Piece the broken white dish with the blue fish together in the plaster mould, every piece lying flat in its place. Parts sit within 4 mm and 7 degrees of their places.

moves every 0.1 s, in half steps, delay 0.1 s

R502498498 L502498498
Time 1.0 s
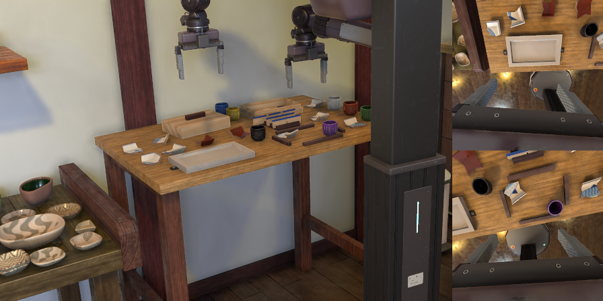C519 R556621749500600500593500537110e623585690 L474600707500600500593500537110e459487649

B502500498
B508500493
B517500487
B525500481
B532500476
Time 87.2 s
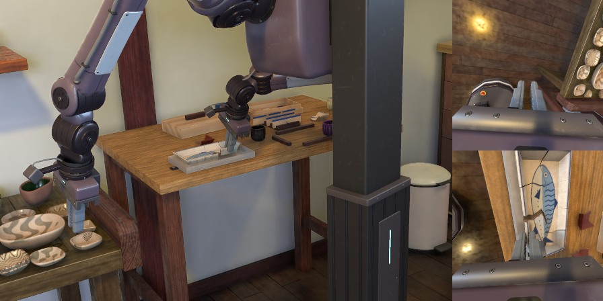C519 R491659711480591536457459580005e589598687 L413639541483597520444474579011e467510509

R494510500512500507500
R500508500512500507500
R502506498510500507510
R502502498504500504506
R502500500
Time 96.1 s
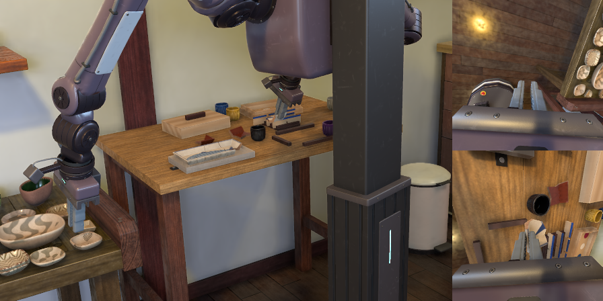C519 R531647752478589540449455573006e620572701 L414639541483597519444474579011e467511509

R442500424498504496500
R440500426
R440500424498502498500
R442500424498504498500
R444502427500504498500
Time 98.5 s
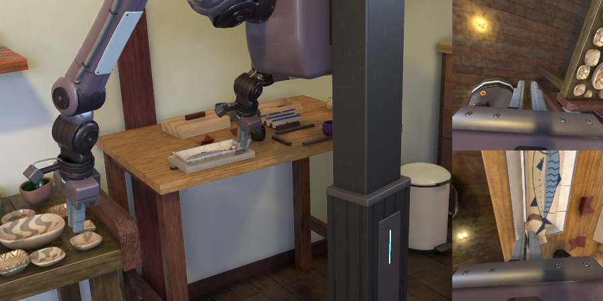C519 R501657716488590541451459577006e591593695 L414639541483597520444474579011e467511509

R496514504503500510500
R500514502503500518500
R502510500503500518500
R502506500503500514510
R502504500502500508506
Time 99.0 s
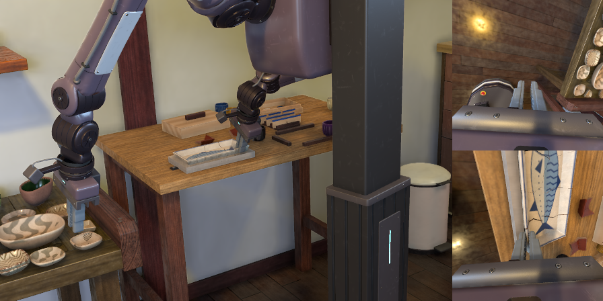C519 R499662717480588544456452576006e594586701 L414639541483597520444474579011e467510509

hold
R502500498
hold
hold
hold
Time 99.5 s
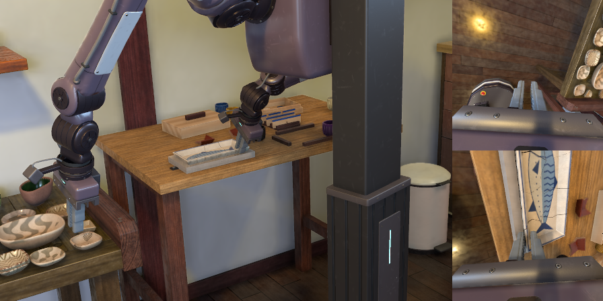C519 R499662718477586545458450575011e595585703 L413639541483597520444474579011e467511509

hold
R506492492
R511480487
R513458483
R515440477500500500540
R513434479500500500540
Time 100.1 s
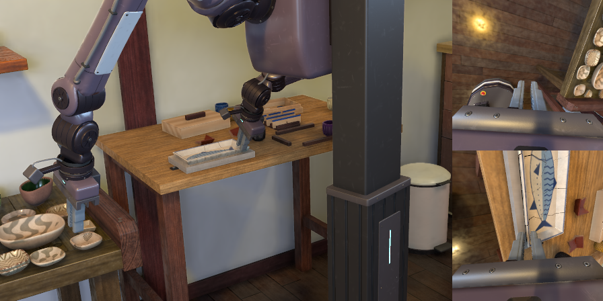C519 R501657715477587544458450576012e597585702 L413639541483597520444474579011e467511509

R507436486500500500540
R504438494500500500540
R502442500500500498540
R502450500500500498540
R502458500
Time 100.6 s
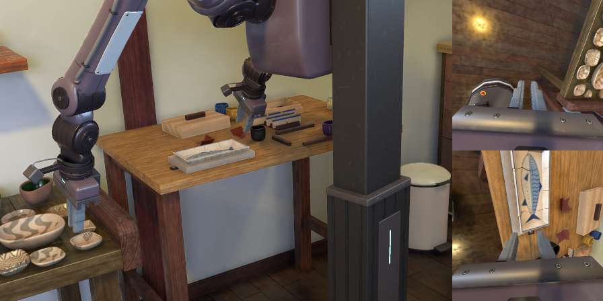C519 R502639711477587544457450575041e597596688 L414639541483597520444474579011e467511509

R504470500
R504480500
hold
hold
hold
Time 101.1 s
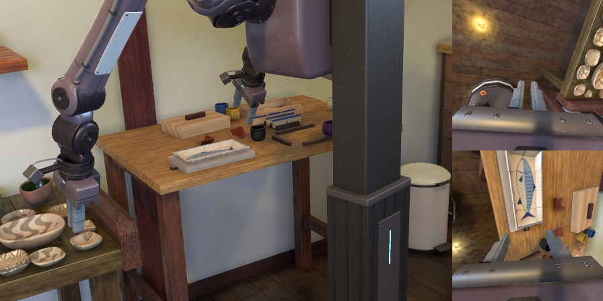C519 R502632711477587544457450575067e591604672 L413639541483597520444474579011e467511509

hold
hold
hold
hold
hold
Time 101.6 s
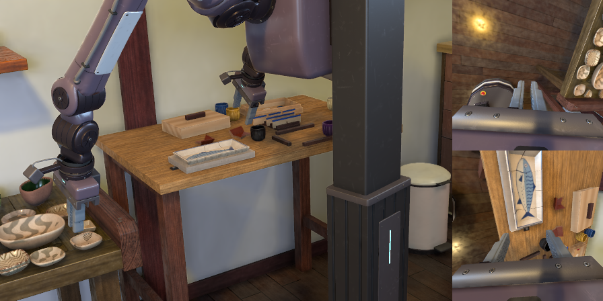C519 R502632711477587544457450575067e591604672 L413639541483597520444474579011e467511509

hold
hold
hold
hold
hold
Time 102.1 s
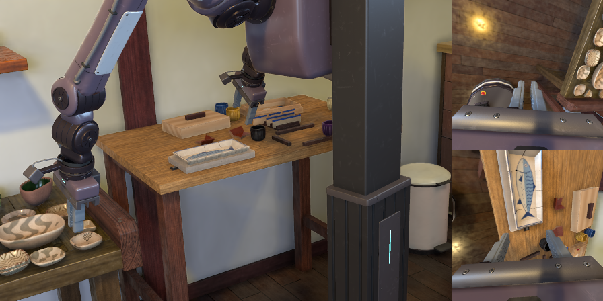C519 R502632711477587544457450575067e591604672 L413639541483597520444474579011e467511509

done
